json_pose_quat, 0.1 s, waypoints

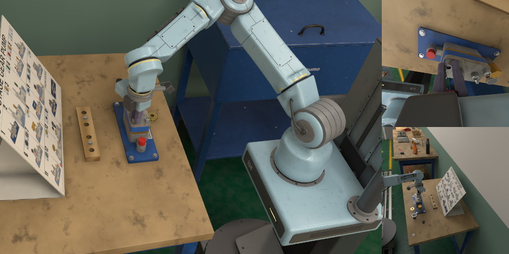R 520 -163 103, -1 0 -100, 47 -88 0, 12. Camera 821 788 1071, -32 -65 -69, -94 28 17
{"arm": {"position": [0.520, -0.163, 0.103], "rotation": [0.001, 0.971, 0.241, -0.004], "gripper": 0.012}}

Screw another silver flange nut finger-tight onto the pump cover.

{"arm": {"position": [0.525, -0.162, 0.101], "rotation": [0.000, 0.987, -0.163, -0.004], "gripper": 0.000}}
